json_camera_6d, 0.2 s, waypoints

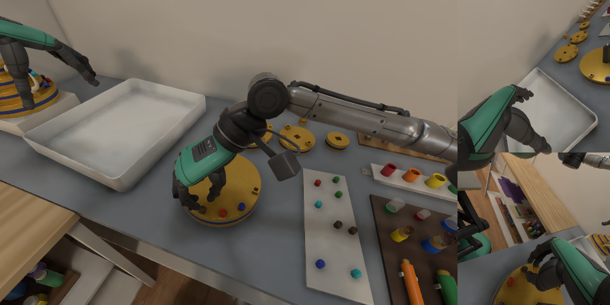R -49 88 357, -1 70 72, -96 19 -21, 14, tips 15 32 124, 24 62 125, 6 62 125, -10 40 65, -22 39 58. L -328 -123 371, -1 70 71, -57 58 -58, 96, tips 15 12 123, 21 -106 124, 4 -106 125, -13 -107 122, -28 -104 102. Base. Head -3 31. Camera 406, 1 -70 -72
{"right": {"position": [-0.049, 0.088, 0.357], "rotation": [0.281, 0.691, -0.666, -0.959, 0.192, -0.206], "gripper": 0.014, "thumb": [0.015, 0.032, 0.124], "index": [0.024, 0.062, 0.125], "middle": [0.006, 0.062, 0.125], "ring": [-0.010, 0.040, 0.065], "little": [-0.022, 0.039, 0.058]}, "left": {"position": [-0.328, -0.123, 0.371], "rotation": [0.822, 0.412, -0.392, -0.569, 0.583, -0.580], "gripper": 0.096, "thumb": [0.015, 0.012, 0.123], "index": [0.021, -0.106, 0.124], "middle": [0.004, -0.106, 0.125], "ring": [-0.013, -0.107, 0.122], "little": [-0.028, -0.104, 0.102]}, "base": [0.000, 0.000, 0.000], "head": [-0.052, 0.540]}

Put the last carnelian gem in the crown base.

{"right": {"position": [-0.010, 0.064, 0.352], "rotation": [0.240, 0.698, -0.675, -0.971, 0.163, -0.177], "gripper": 0.024, "thumb": [0.015, 0.027, 0.124], "index": [0.024, 0.066, 0.126], "middle": [0.006, 0.066, 0.126], "ring": [-0.010, 0.040, 0.066], "little": [-0.021, 0.039, 0.059]}, "left": {"position": [-0.328, -0.123, 0.370], "rotation": [0.822, 0.413, -0.392, -0.569, 0.583, -0.580], "gripper": 0.096, "thumb": [0.015, 0.012, 0.123], "index": [0.021, -0.106, 0.124], "middle": [0.004, -0.106, 0.125], "ring": [-0.013, -0.107, 0.122], "little": [-0.028, -0.104, 0.102]}, "base": [0.000, 0.000, 0.000], "head": [-0.052, 0.540]}
